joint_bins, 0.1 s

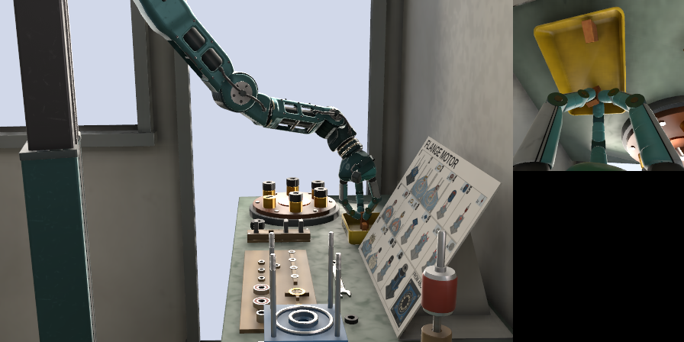R joints -8 32 45 -43 -58 -99, 599 7 46, 10 -1 -99, -59 81 -7, 8, tips 0 -15 152, 7 4 150, -13 7 152. Torso joints 777. Camera -9 -1375 505, 23 95 -23, 97 -24 -2

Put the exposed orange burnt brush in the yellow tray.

128 128 129 128 128 128 29 128 125 129 131 130 129 126 130 128 128
